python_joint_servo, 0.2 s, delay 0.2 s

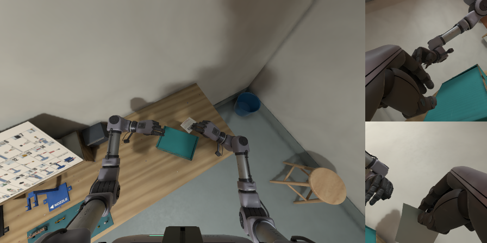R joints -5 9 99 109 -62 -93, 439 -61 175, 41 79 -45, 20 41 89, 0, tips 15 41 124, 21 52 125, 5 52 124, -12 43 55, -28 40 51. L joints 11 14 83 97 -97 -87, 416 124 132, -6 -71 -71, 6 70 -71, 12, tips 15 -33 124, 22 -60 126, 5 -60 126, -11 -40 66, -27 -38 59. Torso joints 684. Base. Head 0 69. Camera 216 0 851, 36 0 -93, 0 -100 0
right.servo_j([-0.094, 0.158, 1.719, 1.903, -1.074, -1.620])
right.gripper.move(0.000)
right.move_thumb(0.015, 0.041, 0.124)
right.move_index(0.021, 0.052, 0.125)
right.move_middle(0.005, 0.052, 0.124)
right.move_ring(-0.012, 0.043, 0.055)
right.move_little(-0.028, 0.040, 0.051)
left.servo_j([0.195, 0.250, 1.443, 1.685, -1.694, -1.516])
left.gripper.move(0.012)
left.move_thumb(0.015, -0.033, 0.124)
left.move_index(0.022, -0.060, 0.126)
left.move_middle(0.005, -0.060, 0.126)
left.move_ring(-0.011, -0.040, 0.066)
left.move_little(-0.027, -0.038, 0.059)
torso.move(0.684)
base.move(0.000, 0.000, 0.000)
head.move(0.001, 1.202)

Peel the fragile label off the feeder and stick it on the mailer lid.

right.servo_j([0.006, 0.092, 1.589, 1.861, -1.409, -1.611])
right.move_thumb(0.017, 0.053, 0.119)
right.move_index(0.020, 0.046, 0.123)
right.move_middle(0.005, 0.047, 0.122)
left.servo_j([0.193, 0.251, 1.445, 1.685, -1.693, -1.516])
left.move_index(0.022, -0.061, 0.126)
left.move_little(-0.027, -0.038, 0.060)
head.move(0.000, 1.201)
